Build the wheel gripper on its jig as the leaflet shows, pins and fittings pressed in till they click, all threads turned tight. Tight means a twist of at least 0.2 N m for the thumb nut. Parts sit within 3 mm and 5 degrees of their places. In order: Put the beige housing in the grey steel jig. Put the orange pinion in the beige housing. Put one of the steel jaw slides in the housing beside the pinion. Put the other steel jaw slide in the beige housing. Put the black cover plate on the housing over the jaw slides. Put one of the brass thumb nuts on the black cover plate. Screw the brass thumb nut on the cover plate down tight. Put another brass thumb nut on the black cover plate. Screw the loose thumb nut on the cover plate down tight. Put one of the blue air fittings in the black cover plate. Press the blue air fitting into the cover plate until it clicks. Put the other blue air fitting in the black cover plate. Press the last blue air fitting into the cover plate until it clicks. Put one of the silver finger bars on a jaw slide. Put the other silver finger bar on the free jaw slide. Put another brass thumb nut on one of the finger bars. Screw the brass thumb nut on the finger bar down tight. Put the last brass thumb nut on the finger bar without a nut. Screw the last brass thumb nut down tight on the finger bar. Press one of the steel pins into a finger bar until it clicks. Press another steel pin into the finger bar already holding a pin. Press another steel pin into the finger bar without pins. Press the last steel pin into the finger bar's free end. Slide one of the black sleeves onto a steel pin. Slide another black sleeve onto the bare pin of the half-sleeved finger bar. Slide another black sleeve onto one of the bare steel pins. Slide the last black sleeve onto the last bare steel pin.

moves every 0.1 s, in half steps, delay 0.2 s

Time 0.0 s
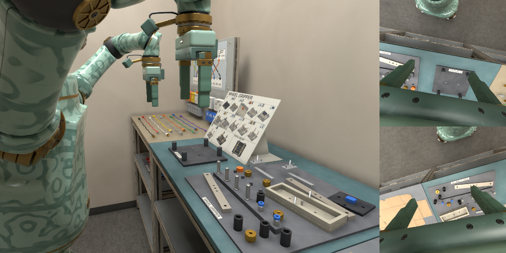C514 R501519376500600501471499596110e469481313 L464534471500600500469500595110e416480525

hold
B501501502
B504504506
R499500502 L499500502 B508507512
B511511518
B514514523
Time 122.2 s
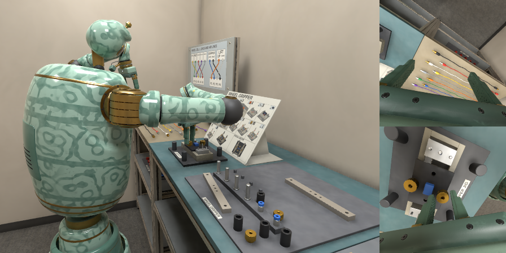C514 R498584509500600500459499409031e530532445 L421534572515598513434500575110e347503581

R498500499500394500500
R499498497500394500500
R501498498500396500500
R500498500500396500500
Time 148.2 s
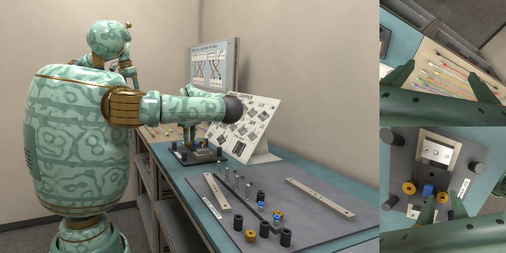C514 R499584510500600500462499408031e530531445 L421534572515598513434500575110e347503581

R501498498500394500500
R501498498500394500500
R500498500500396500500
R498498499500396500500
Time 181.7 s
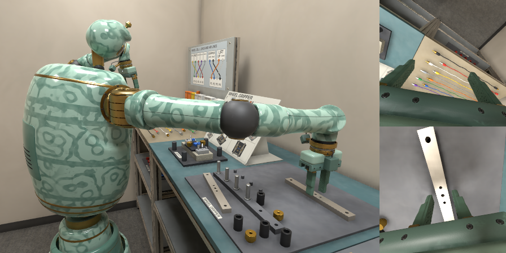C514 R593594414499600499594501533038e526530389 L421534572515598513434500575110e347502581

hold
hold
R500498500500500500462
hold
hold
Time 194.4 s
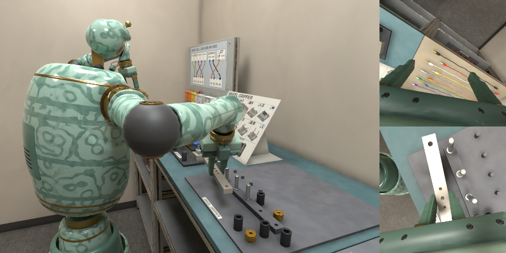C514 R520579427496595530599500514024e486526350 L421534572515598513434500575110e347502581

R526482557502534501500
R529490562500536500500
R527494567500536500500
R524496569501536498500
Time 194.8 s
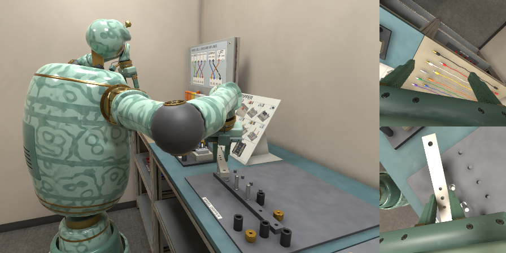C514 R525574438503595530600500491024e499526357 L421534572515598513434500575110e347502581

R519496567501536498500
R513494565503536499500
R507494563503536499500
R499496563500534500500
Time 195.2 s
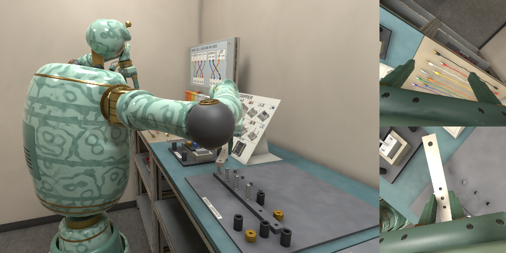C514 R530573453511595528593500464024e513528369 L421534572515598513434500575110e347502581

R491496562500534500500
R486494563500536500500
R479494560501536498500e543496581
R471496558501534498500e538494586
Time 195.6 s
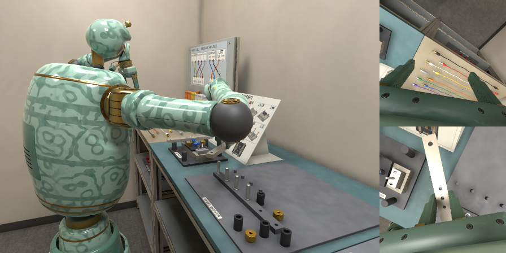C514 R530573467518595524581500441024e524529385 L421534572515598513434500575110e347502581

R465496558502534501500e532496590
R460494559502536501500e528494595
R456494557500536500500e522490602
R457496556500534500500
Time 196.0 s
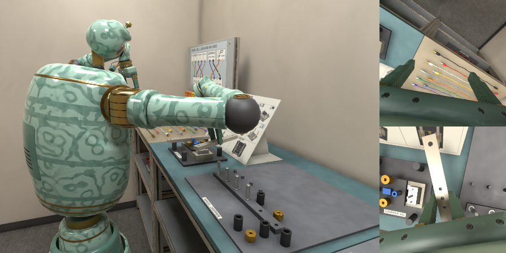C514 R524572480524595519562500422024e531528404 L421534572515598513434500575110e347502581

R460500552500534500500
R465504545502530501500
R476516530502518501500
R487528515500508500500
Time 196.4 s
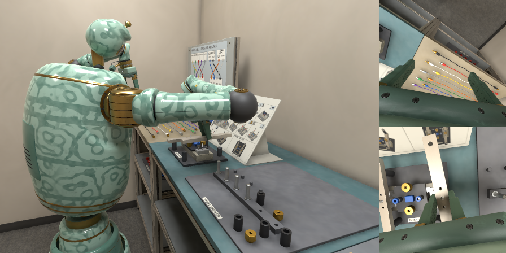C514 R515572492528595512540500408024e533526424 L421534572515598513434500575110e347502581

R494520504
hold
hold
hold
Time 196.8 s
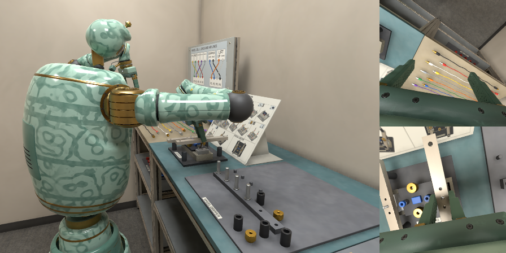C514 R512576495529595510534500406024e533529428 L421534572515598513434500575110e347502581

R499500497
R499504497
R499508497
R500508500
R500508500
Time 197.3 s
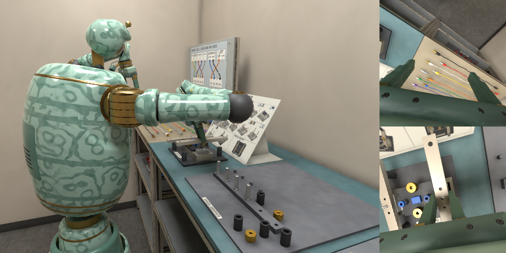C514 R512577495528595510534500406024e533529428 L421534572515598513434500575110e347502581

R498508499
R498508499
R498508499
R501508498
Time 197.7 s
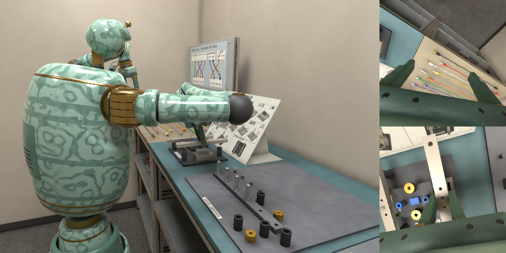C514 R512580495529595510534500406024e533531428 L421534572515598513434500575110e347502581

R501508498
R498508499
R498508499
R498508499
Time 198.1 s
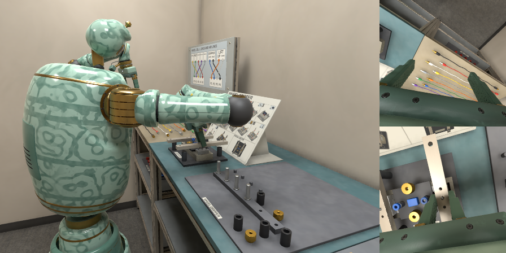C514 R512582495529595510534500406024e533532428 L421534572515598513434500575110e347502581

R500508500
R500508500
R498508499
R498506499
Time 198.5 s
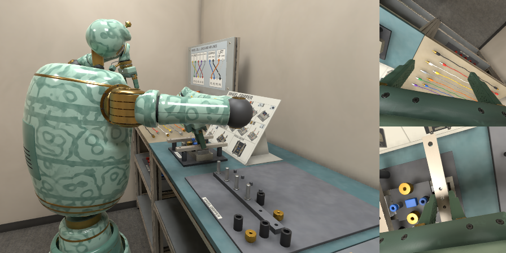C514 R512584495529595510534500406024e533533428 L421534572515598513434500575110e347502581

hold
R498498499
hold
hold
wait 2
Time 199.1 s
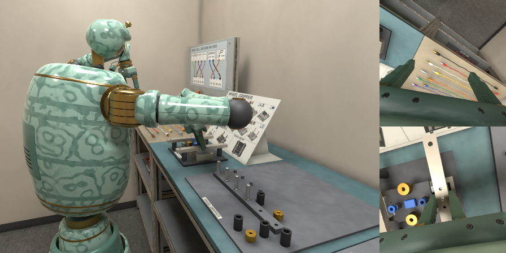C514 R512585495529595510534500406024e533534428 L421534572515598513434500575110e347502581

hold
R500500500500500500510
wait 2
R499498497
R499488497
R499466497
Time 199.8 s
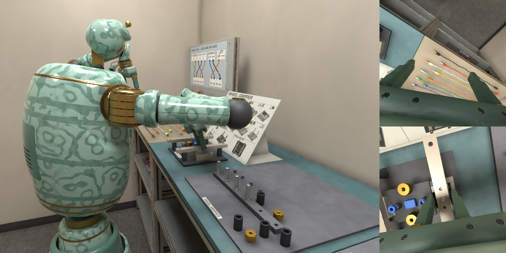C514 R512585495529595510534500406034e533534428 L421534572515598513434500575110e347502581

R505452485500498500500
R518450457499492502500
R529462428498488506500
R537484409496484507500
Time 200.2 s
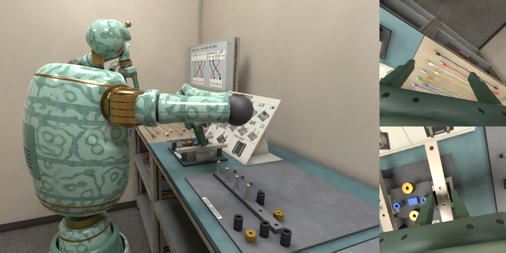C514 R513578493528595511535500406034e533529422 L421534572515598513434500575110e347502581

R542500400494480506500
R544506396494480506500
R542506396496482507500
R538504395496482507500
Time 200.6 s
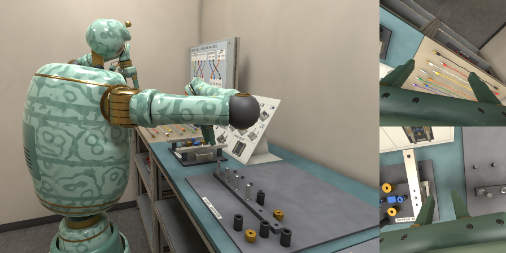C514 R522575473523597511547499412034e528528395 L421534572515598513434500575110e347502581

R536504394496480507500
R532504395494480506500
R528506393494480506500
R525506390494480506500
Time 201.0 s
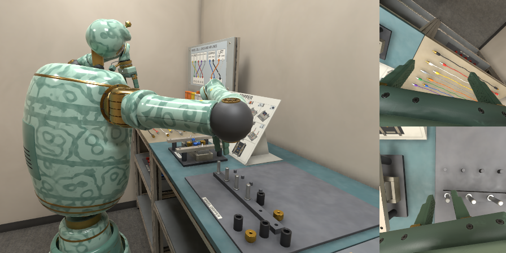C514 R530576450516598511560500420034e514528370 L421534572515598513434500575110e347502581

R519504388494480504500
R513504389494480504500e419496445
R506504389492480506500
R504506388492480504500
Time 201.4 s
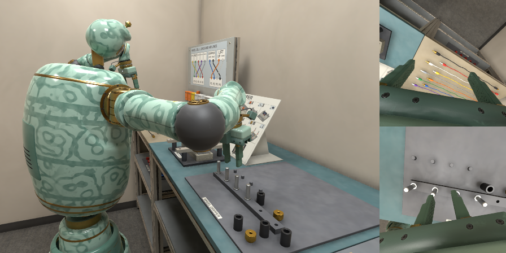C514 R534577426510599509571499430034e496526355 L421534572515598513434500575110e347502581

R501506387492480504500
R497504386492480504500e430484476
R494504387492480506500e433486479
R492506386492480506500
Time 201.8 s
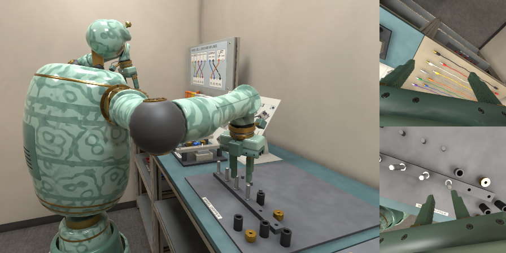C514 R535578402505600506581499441034e479523347 L421534572515598513434500575110e347502581

R494510389492482504500
R494518395492482504500
R495530418492486504500
R498540455496492501500e490510497
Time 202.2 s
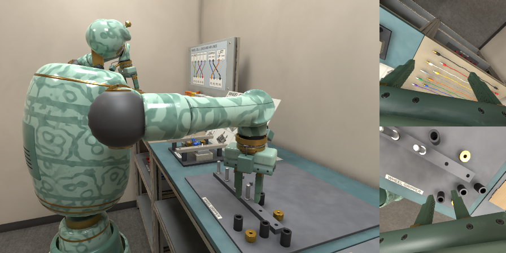C514 R533580378501600501588499453034e467519345 L421534572515598513434500575110e347502581

R500538485
R501520498
hold
hold
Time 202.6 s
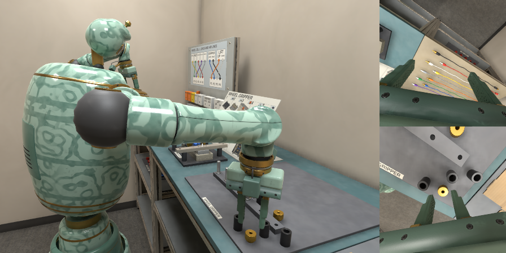C514 R532587369500600499591499458034e466521345 L421534572515598513434500575110e347502581

hold
R500512500
R500524500
R500528500
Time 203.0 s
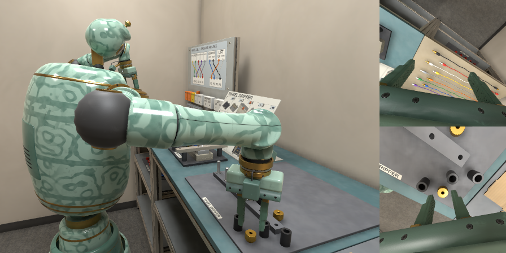C514 R533587369500600499591499458034e466521345 L421534572515598513434500575110e347502581

R498524499
R498514499
hold
hold
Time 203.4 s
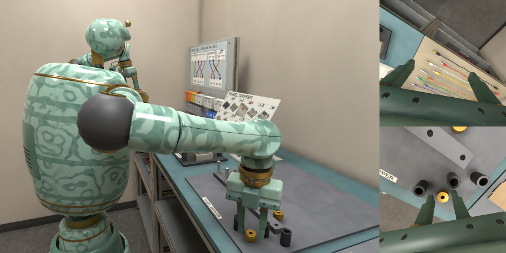C514 R532593369500600499591499458034e467522345 L421534572515598513434500575110e347502581

R500500500500500500466
hold
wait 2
R498498499
hold
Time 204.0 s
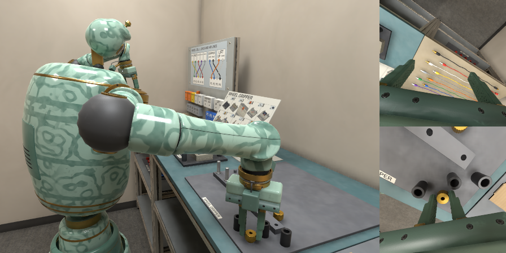C514 R533593369500600499591499458024e467522345 L421534572515598513434500575110e347502581

hold
hold
R500476500
R499452504
R495442522500494500500e499488502
